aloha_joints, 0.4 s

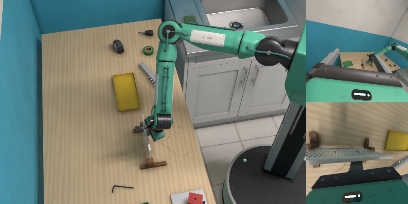R joints 37 87 -80 101 57 -67 -112, 330 -660 91, -16 -38 -91, -58 -71 40, 0. L joints 53 25 -23 110 -84 61 -17, 581 34 624, 18 -98 -7, -98 -19 7, 110. Torso joints 801. Camera 1245 -203 1655, -55 -26 -79, -41 91 -2
[0.929, 0.442, -0.409, 1.919, -1.470, 1.057, -0.290, 1.00, 0.640, 1.523, -1.397, 1.767, 0.992, -1.161, -1.958, 0.00, 0.801]

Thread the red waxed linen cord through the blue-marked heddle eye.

[0.929, 0.442, -0.409, 1.919, -1.470, 1.057, -0.290, 1.00, 0.641, 1.521, -1.396, 1.764, 0.994, -1.162, -1.961, 0.13, 0.801]
